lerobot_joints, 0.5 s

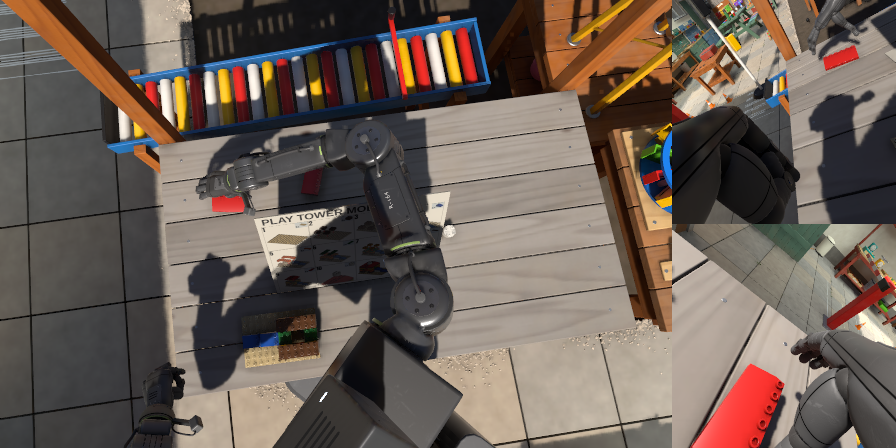R joints 72 45 -103 84 67 -28 18, 576 -179 815, 0 0 -100, 82 58 0, 81, tips 13 -21 97, 18 100 98, 3 101 99, -10 101 95, -23 97 79. L joints 36 82 -64 139 46 -38 44, 371 194 916, -3 -20 -98, -88 47 -7, 0, tips 18 -37 68, 15 -39 104, 5 -37 62, -9 -34 55, -19 -32 50. Torso joints 745. Base. Camera 198 -124 1933, 9 -15 -98, -81 -59 1
{"right_j1.pos": 72.0, "right_j2.pos": 44.5, "right_j3.pos": -102.5, "right_j4.pos": 84.5, "right_j5.pos": 66.6, "right_j6.pos": -27.8, "right_j7.pos": 17.6, "right_grip.pos": 100, "right_thumb_x.pos": 13.0, "right_thumb_y.pos": -21.2, "right_thumb_z.pos": 97.3, "right_index_x.pos": 17.7, "right_index_y.pos": 100.3, "right_index_z.pos": 97.9, "right_middle_x.pos": 3.5, "right_middle_y.pos": 100.8, "right_middle_z.pos": 99.1, "right_ring_x.pos": -10.2, "right_ring_y.pos": 100.9, "right_ring_z.pos": 95.4, "right_little_x.pos": -23.5, "right_little_y.pos": 97.2, "right_little_z.pos": 78.6, "left_j1.pos": 36.3, "left_j2.pos": 81.8, "left_j3.pos": -64.1, "left_j4.pos": 138.5, "left_j5.pos": 45.7, "left_j6.pos": -37.9, "left_j7.pos": 44.1, "left_grip.pos": 0, "left_thumb_x.pos": 18.1, "left_thumb_y.pos": -37.0, "left_thumb_z.pos": 67.5, "left_index_x.pos": 14.6, "left_index_y.pos": -38.9, "left_index_z.pos": 104.2, "left_middle_x.pos": 5.1, "left_middle_y.pos": -36.8, "left_middle_z.pos": 62.4, "left_ring_x.pos": -8.5, "left_ring_y.pos": -33.6, "left_ring_z.pos": 55.4, "left_little_x.pos": -18.6, "left_little_y.pos": -32.5, "left_little_z.pos": 49.9, "t1.pos": 745.2, "forward.pos": 0.0, "left.pos": 0.0, "turn_left.pos": 0.0}

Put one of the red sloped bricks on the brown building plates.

{"right_j1.pos": 69.2, "right_j2.pos": 42.8, "right_j3.pos": -102.6, "right_j4.pos": 81.2, "right_j5.pos": 65.5, "right_j6.pos": -25.4, "right_j7.pos": 17.3, "right_grip.pos": 100, "right_thumb_x.pos": 13.1, "right_thumb_y.pos": -21.4, "right_thumb_z.pos": 97.2, "right_index_x.pos": 17.7, "right_index_y.pos": 100.2, "right_index_z.pos": 98.4, "right_middle_x.pos": 3.3, "right_middle_y.pos": 101.3, "right_middle_z.pos": 98.8, "right_ring_x.pos": -10.2, "right_ring_y.pos": 100.8, "right_ring_z.pos": 95.5, "right_little_x.pos": -24.0, "right_little_y.pos": 98.3, "right_little_z.pos": 77.4, "left_j1.pos": 36.3, "left_j2.pos": 81.7, "left_j3.pos": -64.1, "left_j4.pos": 138.5, "left_j5.pos": 45.7, "left_j6.pos": -37.9, "left_j7.pos": 44.0, "left_grip.pos": 0, "left_thumb_x.pos": 18.1, "left_thumb_y.pos": -37.2, "left_thumb_z.pos": 67.6, "left_index_x.pos": 13.9, "left_index_y.pos": -39.8, "left_index_z.pos": 105.1, "left_middle_x.pos": 5.1, "left_middle_y.pos": -36.8, "left_middle_z.pos": 62.3, "left_ring_x.pos": -7.9, "left_ring_y.pos": -34.1, "left_ring_z.pos": 55.4, "left_little_x.pos": -18.6, "left_little_y.pos": -32.5, "left_little_z.pos": 49.8, "t1.pos": 745.2, "forward.pos": 0.0, "left.pos": 0.0, "turn_left.pos": 0.0}
